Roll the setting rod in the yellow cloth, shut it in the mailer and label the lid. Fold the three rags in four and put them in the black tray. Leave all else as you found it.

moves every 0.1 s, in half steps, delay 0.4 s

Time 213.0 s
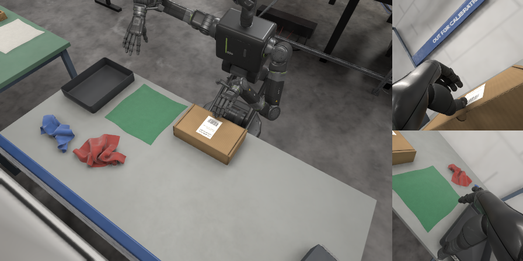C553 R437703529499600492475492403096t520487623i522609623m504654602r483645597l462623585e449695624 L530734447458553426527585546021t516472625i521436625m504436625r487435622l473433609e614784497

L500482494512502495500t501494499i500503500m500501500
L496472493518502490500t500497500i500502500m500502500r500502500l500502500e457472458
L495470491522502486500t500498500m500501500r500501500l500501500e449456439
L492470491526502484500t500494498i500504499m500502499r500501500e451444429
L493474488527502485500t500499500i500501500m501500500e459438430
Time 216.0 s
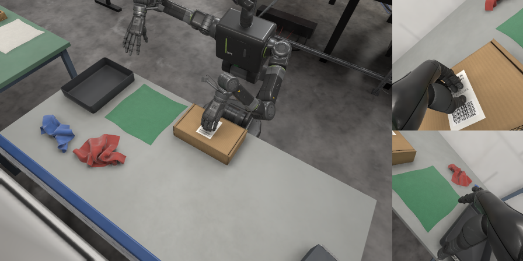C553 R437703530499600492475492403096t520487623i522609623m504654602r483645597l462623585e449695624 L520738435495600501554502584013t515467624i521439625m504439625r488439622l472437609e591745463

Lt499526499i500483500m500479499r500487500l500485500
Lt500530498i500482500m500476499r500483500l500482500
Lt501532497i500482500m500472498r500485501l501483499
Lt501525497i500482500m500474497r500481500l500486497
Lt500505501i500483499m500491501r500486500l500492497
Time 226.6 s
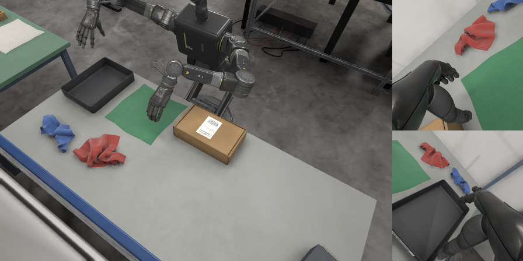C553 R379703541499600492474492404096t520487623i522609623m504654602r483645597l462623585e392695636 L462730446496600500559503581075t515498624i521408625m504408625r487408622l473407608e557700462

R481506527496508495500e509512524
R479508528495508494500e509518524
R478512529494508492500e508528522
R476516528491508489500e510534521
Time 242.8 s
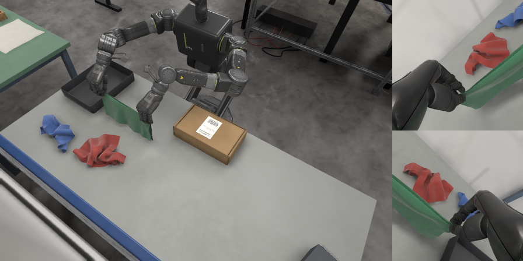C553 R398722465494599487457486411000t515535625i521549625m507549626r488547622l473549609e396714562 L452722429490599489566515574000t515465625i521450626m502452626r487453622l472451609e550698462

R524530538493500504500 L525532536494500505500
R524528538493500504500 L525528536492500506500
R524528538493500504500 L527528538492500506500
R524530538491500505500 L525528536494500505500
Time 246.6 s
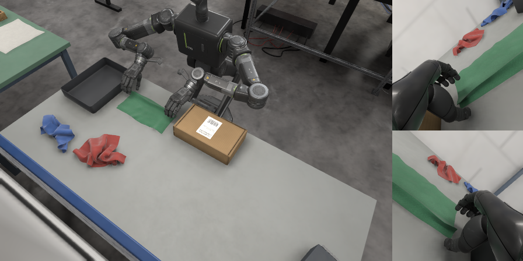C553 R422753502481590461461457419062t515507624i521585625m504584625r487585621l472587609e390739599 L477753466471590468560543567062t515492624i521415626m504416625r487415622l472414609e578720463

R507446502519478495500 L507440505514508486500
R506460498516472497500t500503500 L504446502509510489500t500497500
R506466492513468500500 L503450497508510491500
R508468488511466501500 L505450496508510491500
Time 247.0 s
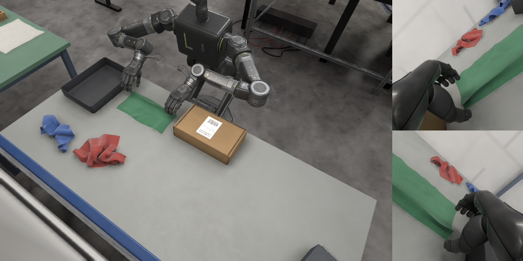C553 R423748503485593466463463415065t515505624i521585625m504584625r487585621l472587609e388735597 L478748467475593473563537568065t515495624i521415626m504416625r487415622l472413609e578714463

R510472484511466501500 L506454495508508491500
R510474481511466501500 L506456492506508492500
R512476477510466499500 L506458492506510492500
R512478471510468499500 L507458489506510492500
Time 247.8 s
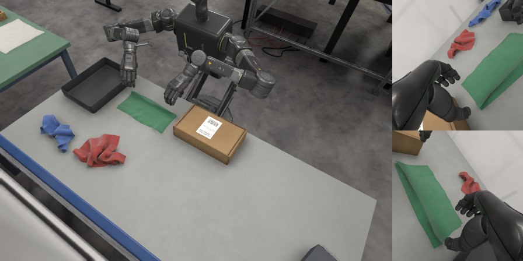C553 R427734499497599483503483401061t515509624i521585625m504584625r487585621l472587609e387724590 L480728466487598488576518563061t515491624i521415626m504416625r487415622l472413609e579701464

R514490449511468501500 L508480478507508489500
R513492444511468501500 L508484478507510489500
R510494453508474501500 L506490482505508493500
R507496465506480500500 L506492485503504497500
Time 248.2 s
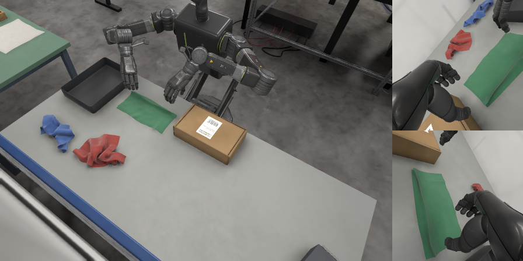C553 R430731492500600491527492404061t515509624i521585625m504584625r487585621l472587609e389721579 L482721463493600494581509558061t515491624i521415626m504416625r487415622l472413609e580698464

R504496483 L502496493502502499500
hold
R500498503498500501500 L500498503
hold
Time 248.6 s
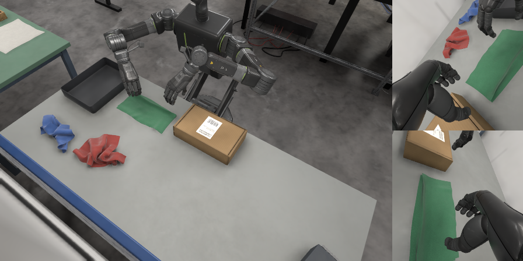C553 R432729481500600500548499412061t515509624i521585625m504584625r487585621l472587609e395718565 L483718459499600499585501553061t515491624i521415626m504416625r487415622l472413609e579696464

hold
hold
hold
L500498503
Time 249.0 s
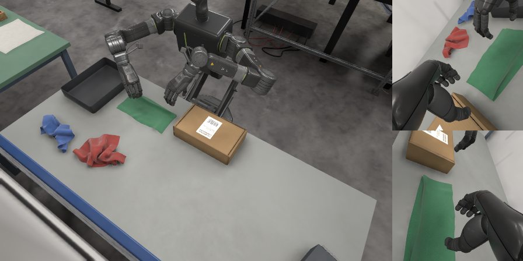C553 R433729478500600500552500415061t515509624i521585625m504584625r487585621l472587609e396717562 L484718458500600500586500552061t515491624i521415626m504416625r487415622l472413609e579697464

L498498504
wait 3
R504504499500496500500t500503500i500498500m500499500r500498500l500498500e500498497
R509512495499490498500t501508500i500495501m500498500e503504495
R515524493499484498500t500503500i500498500m500499500r500498500l500498500
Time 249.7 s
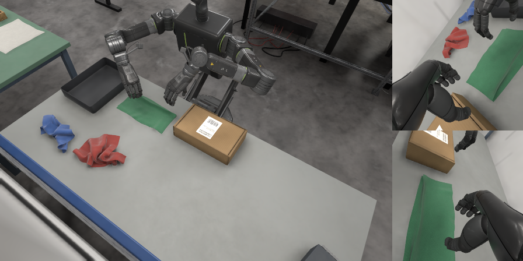C553 R433729478500600500552500415061t515509624i521585625m504584625r487585621l472587609e396717562 L483718458500600500585500552061t515491624i521415626m504416625r487415622l472413609e579697464

R519530492499478498500t500508500i500495500m500497500
R522536492500476500500t500498500i500501500m500499500
R521534490499476498500i500501500
R518534493499478498500i500502500
R516534494499478498500
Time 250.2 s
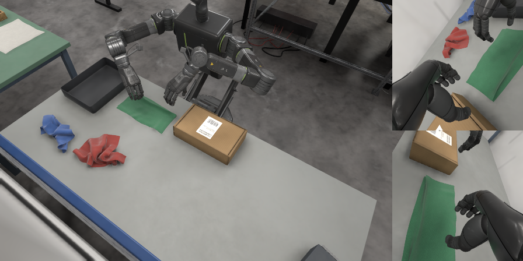C553 R434732477500600500557500418053t515514624i521581626m504583625r488583621l472585609e397718561 L483718458500600500586500552061t515491624i521415626m504416625r487415622l472413609e578697464

R516536494498478501500
R516538494500480500500
R516538494500484500500
R513538497499488498500
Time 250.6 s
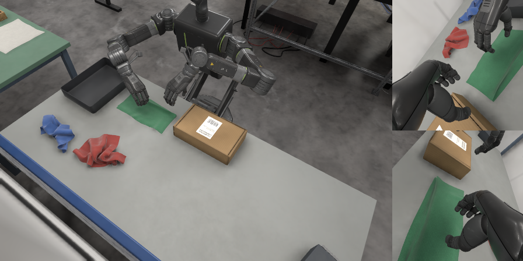C553 R439740475501600500570499429054t515513624i521582625m504582625r488583621l473584609e400723558 L483718458500600500586500552061t515491624i521415626m504416625r487415622l472413609e578697464

R510538497499492498500
R507538499500492500500
R504532502
R500522503
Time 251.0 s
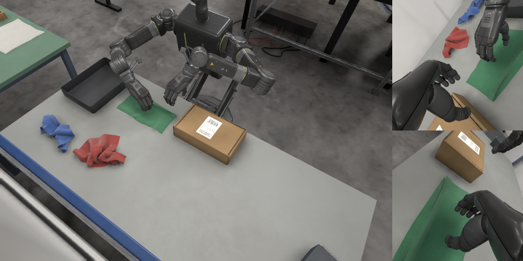C553 R442748473501600500580499440055t515512624i521582625m504582625r488583621l473584609e403727555 L483718458500600500586500552061t515491624i521415626m504416625r487415622l472413609e578697464

R500510503
hold
L500498503
Rt500499500
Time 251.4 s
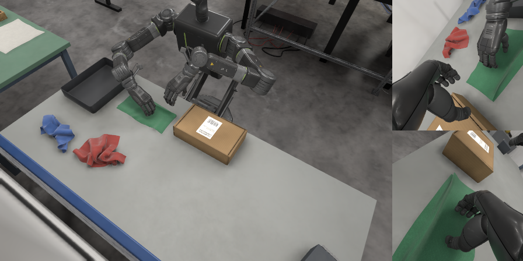C553 R444756473501600500583499444055t515512624i521582625m504582625r488583621l473584609e404731555 L483718458500600500586500552061t515491624i521415626m504416625r487415622l472413609e579697464

Rt500503500i500497500m500497500r500497500l500498500
Rt500505500i500495500m500495500r500495500l500496500
Rl500496500
Rt500505500i500495500m500495500r500495500l500496500
Ri500495500m500495500r500495500l500496500
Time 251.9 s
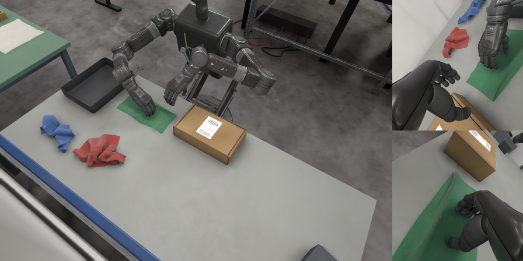C553 R444757473501600500583499444055t515512624i521582625m504582625r488583621l473584609e404732555 L484718458500600500585500552061t515491624i521415626m504416625r487415622l472413609e579697464

Rt500504500i500495500m500495500r500495500l500496500
Rt500504500i500495500m500495500r500495500l500496500
Rt500505500i500495500m500495500r500495500l500496500
Ri500495500m500495500r500495500l500496500
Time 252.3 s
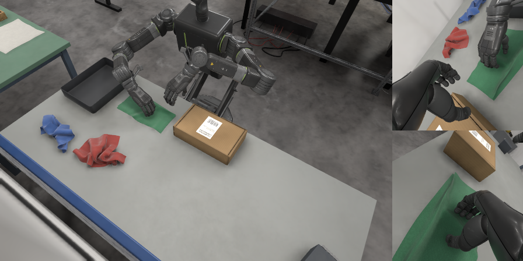C553 R444757473501600500583499444046t515515624i521576625m504576625r488577621l473579609e404732555 L483718458500600500586500552061t515491624i521415626m504416625r487415622l472413609e578697464

Rt500505500i500495500m500495500r500495500l500496500
Rt500505500i500495500m500495500r500495500l500495500
Rt500505500i500495500m500495500r500495500l500495500
Rt500505500i500495500m500495500r500495500l500495500
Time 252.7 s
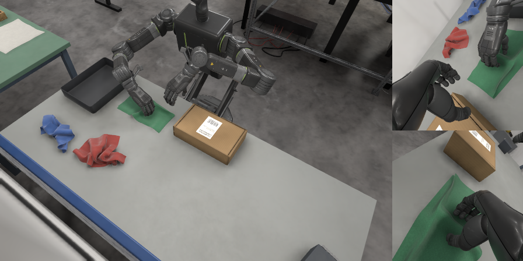C553 R444757473501600500583499444038t515517624i521570625m504570625r488571621l473574609e404732555 L483718458500600500586500552061t515491624i521415626m504416625r487415622l472413609e578697464

Rt500506500i500495500m500495500r500495500l500495500
Rt500506500i500495500m500495500r500495500l500495500
Rt500506500i500495500m500495500r500495500l500495500
Rt500506500i500495500m500495500r500495500l500495500
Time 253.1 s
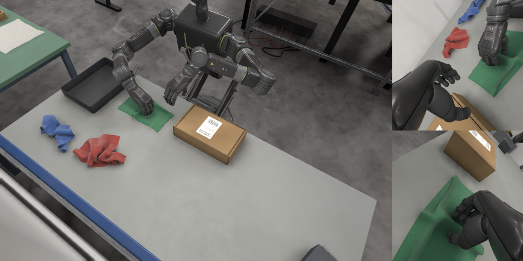C553 R444757473501600500583499444029t515521624i521564625m504565625r488565621l473569609e404732555 L483718458500600500586500552061t515491624i521415626m504416625r487415622l472413609e578697464

Rt500507500i500494500m500495500r500495500l500495500
Rt500507500i500494500m500494500r500495500l500495500
Rt500508500i500494500m500494500r500495500l500495500
Rt500508499i500494499m500494499r500495500l500494500
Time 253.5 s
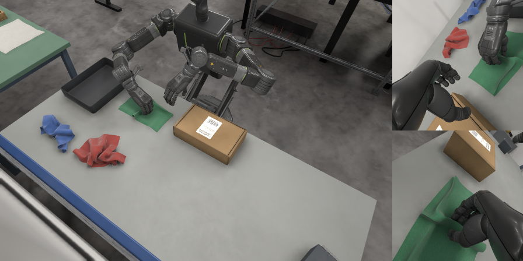C553 R444757473501600500583499444018t515526625i521558626m504559626r488558622l473563609e404732555 L483718458500600500586500552061t515491624i521415626m504416625r487415622l472413609e578697464

Rt501509499i500494498m500494499r500495500l500494500
Rr500495500l500494500
Rt502516495i499492497m500497498l500495500
Rt503528489i498486494m501493496
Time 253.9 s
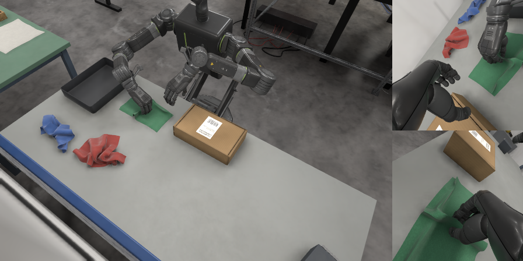C553 R444757473501600500583499444006t514531625i521552626m504552626r488552622l473556609e404732555 L483718458500600500586500552061t515491624i521415626m504416625r487415622l472413609e578697464

Rt504537483i498480491m501491495
hold
hold
R498504501500500500500m501490495
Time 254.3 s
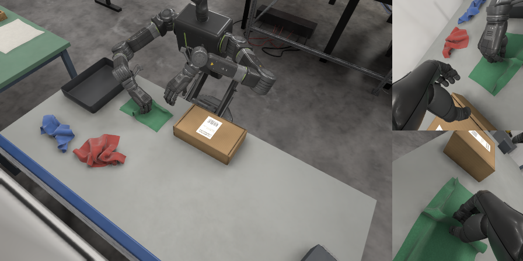C553 R444757473501600500583499444002t515534625i521550625m504550626r487547622l472550610e404732555 L483718458500600500585500552061t515491624i521415626m504416625r487415622l472413609e578697464

Ri499481491
hold
hold
hold
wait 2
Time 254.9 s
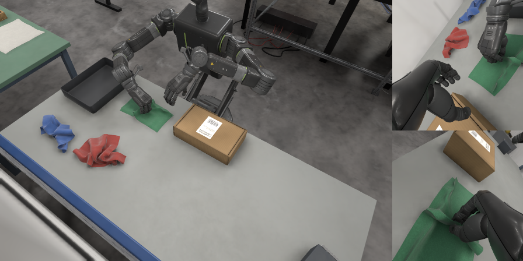C553 R444757472501600499583498445000t516534625i521549625m505550626r488547622l473549610e404732555 L483718458500600500586500552061t515491624i521415626m504416625r487415622l472413609e578697464

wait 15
R500498503
R500490503
R500480503
R500472503e496482498
R501468504
R500466503
R500466503
R500468503
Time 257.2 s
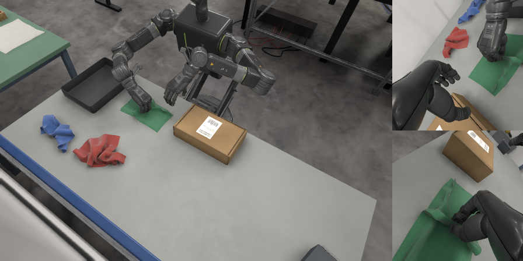C553 R444754472501600500583499444000t516535625i521549625m505550626r488547622l473549610e404731555 L483718458500600500586500552061t515491624i521415626m504416625r487415622l472413609e578697464

R500474503
R501482502
R501490502
hold
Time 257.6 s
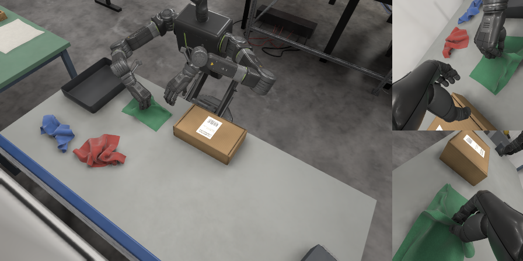C553 R444748473501600499583499444000t516535625i521549625m505550626r488547622l473549610e404727554 L483718458500600500585500552061t515491624i521415626m504416625r487415622l472413609e578697464

hold
hold
hold
R500486503
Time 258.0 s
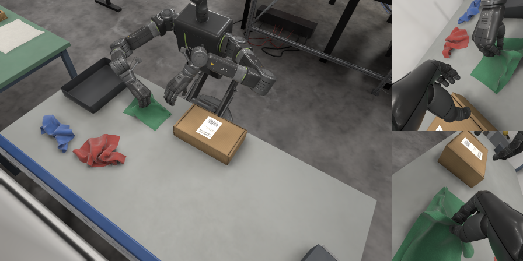C553 R444745473501600500583499444000t516535625i521549625m505550626r488547622l473549610e404725553 L483718458500600500585500552061t515491624i521415626m504416625r487415622l472413609e578697464

R500472503
R500456503
R500450503
R500444500
R500442503
R498442504500508500500
R495444504500516500500
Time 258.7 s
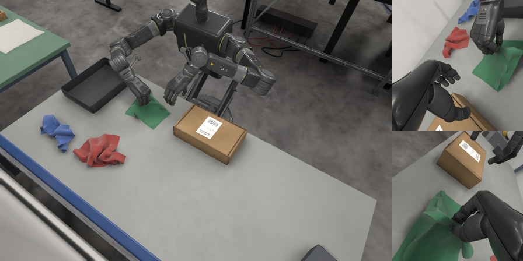C553 R444741473501600500583499444000t516535625i521549625m505550626r488547622l473549610e404723552 L483718458500600500586500552061t515491624i521415626m504416625r487415622l472413609e578697464

R490446503500520500500e494464505
R487444503500520500500
R483444504500522500500
R481448505498520501500
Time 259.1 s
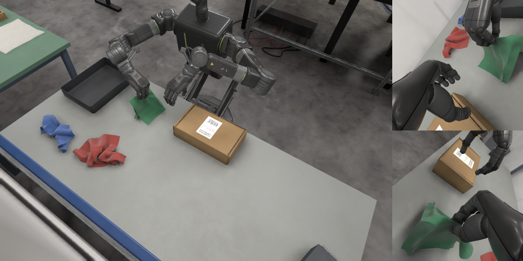C553 R444729473501600500582499443000t516535625i521549625m505550626r488547622l473549610e405716550 L484718458500600500585500552061t515491624i521415626m504416625r487415622l472413609e578697464

R481456505498518501500
R485468504500512500500
R493482504
R498492504500502500500
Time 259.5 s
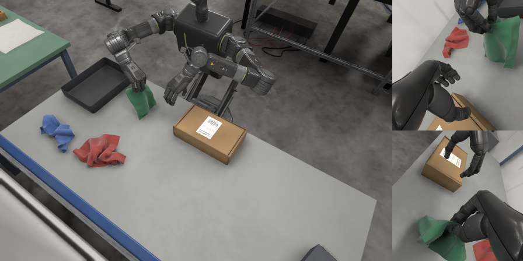C553 R441718473501600500573499431000t516535625i521549625m505550626r488547622l473549610e404709552 L483718458500600500586500552061t515491624i521415626m504416625r487415622l472413609e578697464

hold
R500498503
hold
hold
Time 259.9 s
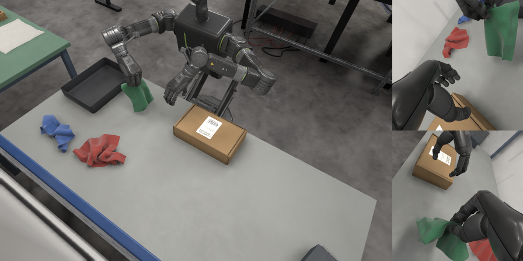C553 R438711473501600499566499425000t515535625i521549625m505550626r488547622l473549610e403705552 L483718458500600500585500552061t515491624i521415626m504416625r487415622l472413609e578697464

hold
hold
hold
hold
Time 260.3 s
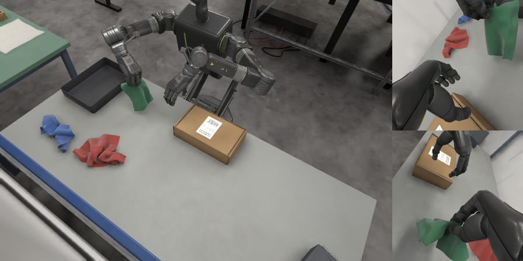C553 R438711473501600499566499425000t515535625i521549625m505550626r488547622l473549610e403705553 L483718458500600500585500552061t515491624i521415626m504416625r487415622l472413609e578697464

hold
hold
hold
hold
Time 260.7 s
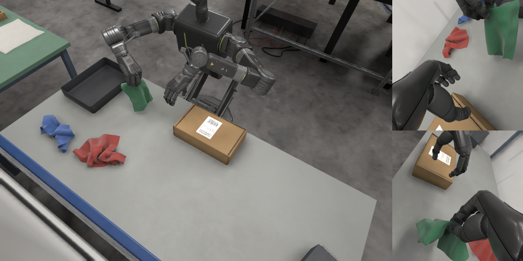C553 R438711473501600499566499425000t515535625i521549625m505550626r488547622l473549610e403705553 L483718458500600500586500552061t515491624i521415626m504416625r487415622l472413609e578697464

hold
hold
hold
hold
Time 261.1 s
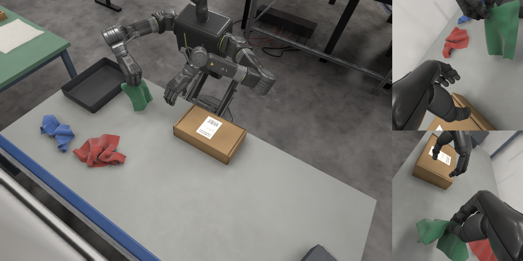C553 R438711473501600499566499425000t515535625i521549625m505550626r488547622l473549610e403705553 L483718458500600500586500552061t515491624i521415626m504416625r487415622l472413609e578697464

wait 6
R494492508500506500500
R487488516501512502500
R477482525504518502500
R470478530507522502500
R467476533507524502500
R469478534505526503500
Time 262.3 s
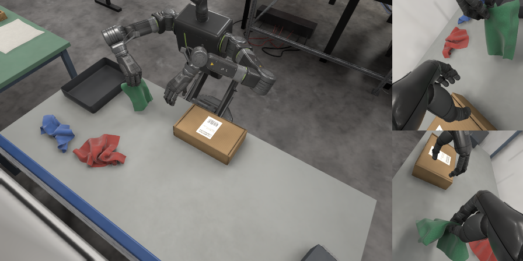C553 R438711474501600499565499424000t515535625i521549625m505550626r488547622l473549610e403705553 L483718458500600500585500552061t515491624i521415626m504416625r487415622l472413609e578697464

R467480535505526503500
R467482535505526503500
R466482537507526502500
R466484537507526502500e486482530
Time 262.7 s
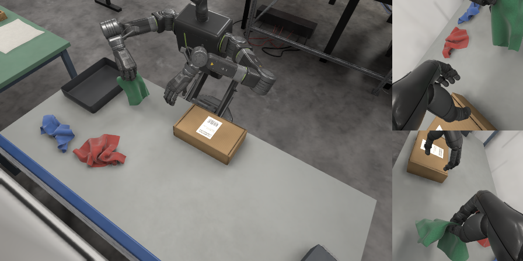C553 R432707479500600503553503415000t515535625i521549625m505550626r488547622l473549610e400702557 L483718458500600500586500552061t515491624i521415626m504416625r487415622l472413609e578697464

R467488535508526504500
R466490537507526505500
R466492537505526503500
R464494538507526502500
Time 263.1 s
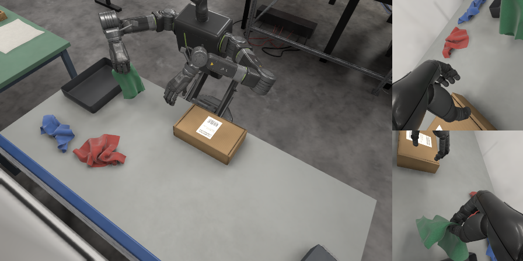C553 R425704486499600507536507407000t515535625i521549625m505550626r488547622l473549610e396700563 L483718458500600500586500552061t515491624i521415626m504416625r487415622l472413609e578697464

R464496538508524501500
R464498538507524499500
R464498538507526499500
R464500541507526499500
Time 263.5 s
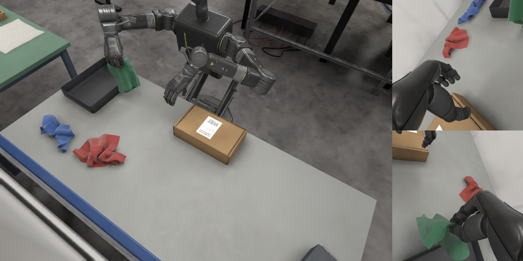C553 R417702493498599512517512402000t515535625i521549625m505550626r488547622l473549610e393697570 L483718458500600500586500552061t515491624i521415626m504416625r487415622l472413609e579697464

R465500540507524499500e490486537
R464502541509524498500e490478545
R462502542509526498500e492484540
R462504542509526498500e492492540
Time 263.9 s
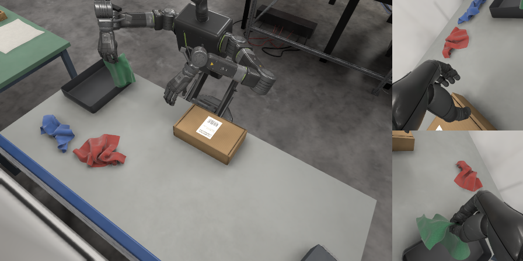C553 R410702501501598518499518402000t515535625i521549625m505550626r488547622l473549610e391697576 L483718458500600500586500552061t515491624i521415626m504416625r487415622l472413609e579697464

R462506542507526499500e494488539
R461508541507526499500e494496536
R462504542507526499500e496496535
R461510543509526498500
